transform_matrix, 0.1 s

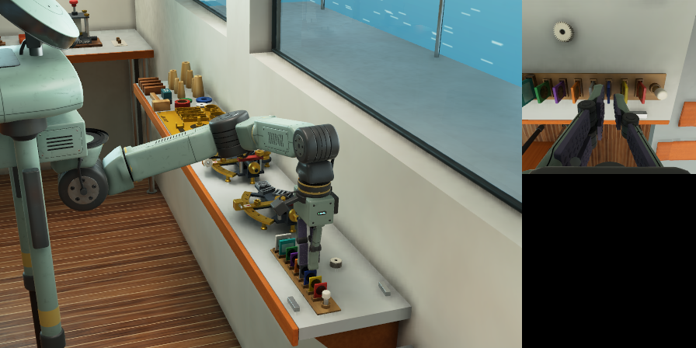R 587 -440 68, 0 0 -100, -10 -99 0, 12. Base. Camera -29 -1547 776, 38 84 -38, 91 -41 1
matrix: 0.995 -0.101 0.000 0.587 -0.101 -0.995 0.002 -0.440 0.000 -0.002 -1.000 0.068; gripper: 0.012
base: 0.000 0.000 0.000

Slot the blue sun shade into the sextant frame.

matrix: 0.995 -0.099 0.000 0.588 -0.099 -0.995 0.001 -0.438 0.000 -0.001 -1.000 0.063
